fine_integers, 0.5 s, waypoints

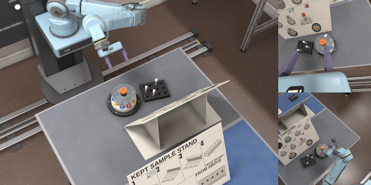R 594 14 227, 79 0 -61, 1 -100 0, 72. Camera 1476 -425 1445, -47 32 -82, 52 85 3
59414,1351,22681,-28194,-166,-13852,7200

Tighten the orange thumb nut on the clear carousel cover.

done
